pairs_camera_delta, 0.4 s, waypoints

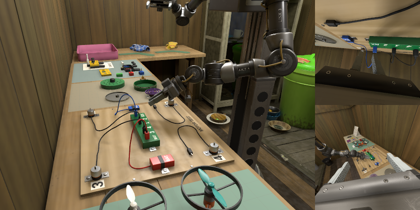R 5 -534 1194, -11 62 -77, -99 -10 6, 110. L -24 -15 930, -83 51 20, -1 35 -94, 27. Base. Camera 449, 0 -91 -41

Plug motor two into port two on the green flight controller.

R: position x=+0 y=+0 z=+1 | L: position x=+17 y=-19 z=+28 rotation rx=-4.5 ry=+29.8 rz=+4.4 | base forward=+0 left=+0 turn_left=+0.0
